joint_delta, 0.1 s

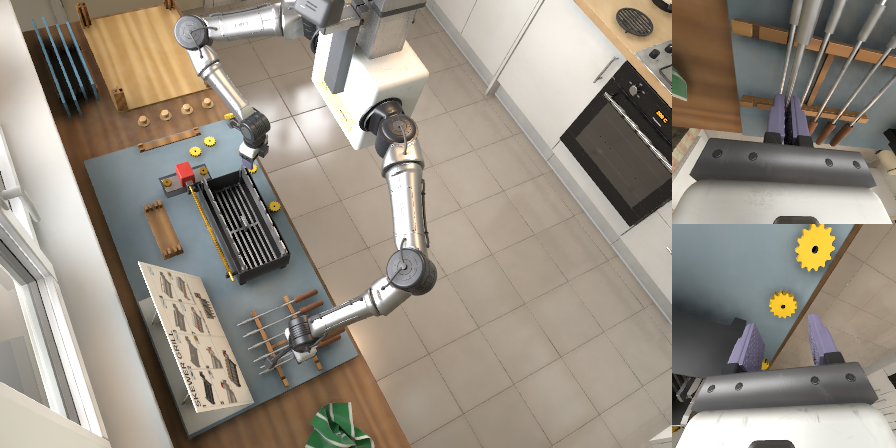R joints 77 27 -125 126 -126 67 -13, 296 -102 909, 1 -1 -100, -83 -55 0, 56. L joints 84 70 -123 82 93 -52 12, 447 557 919, 0 0 -100, 0 -100 0, 5. Torso joints 466. Base. Camera 757 858 2454, -34 -35 -87, -87 46 16

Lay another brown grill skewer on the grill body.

R496417502513494546522500 L553520502608445447600496 B500500500
